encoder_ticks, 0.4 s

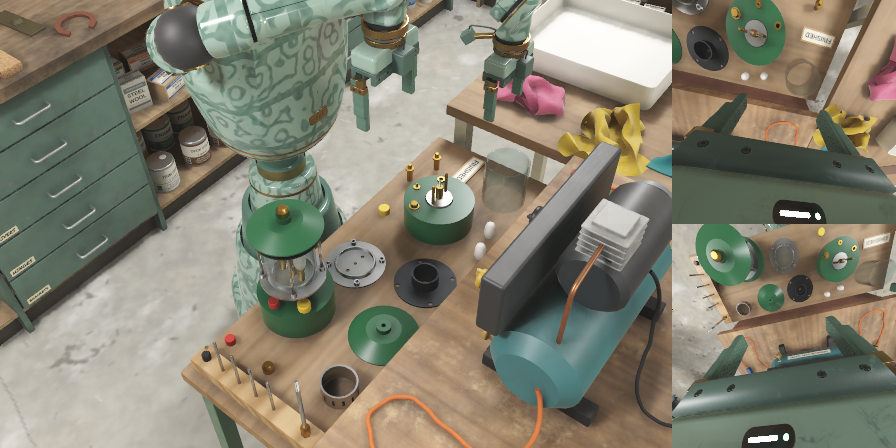R joints 132 32 -106 88 -99 118 -167, 471 -172 505, 0 0 -100, 0 100 0, 110. L joints 103 34 -99 92 129 -104 89, 505 170 315, 0 0 -100, 0 100 0, 97. Torso joints 388. Base. Camera 1049 -919 1209, -48 50 -72, 77 64 -6
3546,2413,841,3047,918,3391,149,110,3218,2440,926,3093,3516,870,3063,97,388,0,0,2048

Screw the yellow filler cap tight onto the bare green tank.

3546,2413,841,3047,918,3392,149,110,3165,2418,886,3242,3400,966,3215,82,388,0,0,2048
